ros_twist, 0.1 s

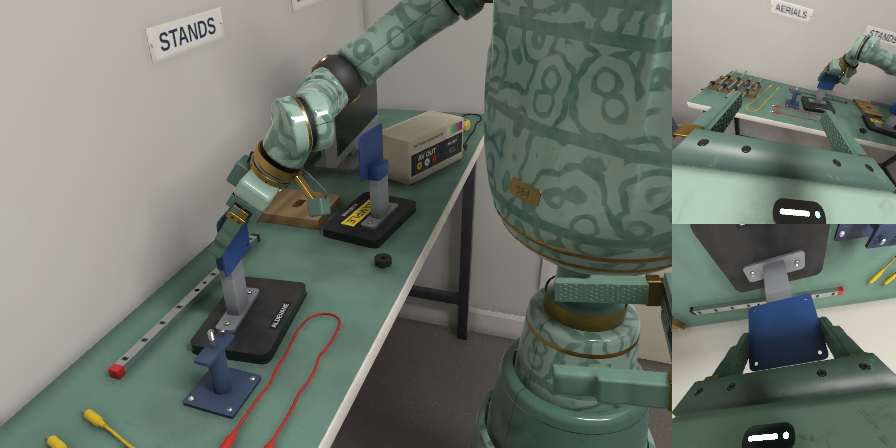R 514 -193 164, 48 -36 -80, 61 79 0, 92. L 342 293 257, 74 -67 -12, -67 -74 -2, 110. Base. Camera 645 570 567, -32 -82 -47, -92 39 -7

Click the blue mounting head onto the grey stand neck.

right_twist: {linear: {x: 0.006, y: 0.007, z: -0.011}, angular: {x: 0.00, y: 0.00, z: 0.00}}
right_gripper: {position: 0.081}
left_twist: {linear: {x: 0.000, y: 0.000, z: 0.000}, angular: {x: 0.00, y: 0.00, z: 0.00}}
left_gripper: {position: 0.110}
cmd_vel: {linear: {x: 0.000, y: 0.000}, angular: {z: 0.00}}
